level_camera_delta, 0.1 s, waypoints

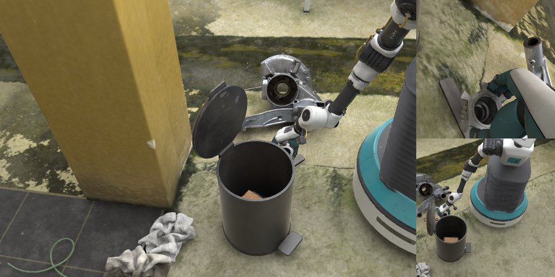R 185 1337 1120, 6 100 -8, -93 8 36, 51, tips 15 14 124, 21 80 125, 4 79 125, -13 86 122, -28 77 110. Camera 1441, -7 74 67, 100 9 0

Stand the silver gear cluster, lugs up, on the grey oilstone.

R500514499500500500485t501536490i499481497m500488498r500495500l500500500
